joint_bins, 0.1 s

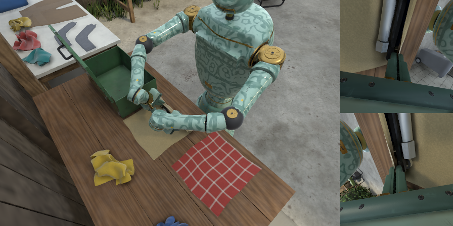R joints 94 10 -102 62 -103 125 -82, 459 -65 49, -64 0 -76, 76 0 -64, 2. L joints 86 18 -88 66 163 -139 16, 458 112 46, -66 0 -75, -75 -1 66, 2. Torso joints 253. Base. Camera 826 497 863, -36 -47 -81, -78 62 -2

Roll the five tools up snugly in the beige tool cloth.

128 126 126 124 128 131 124 0 132 127 121 126 130 134 122 0 128 128 128 128
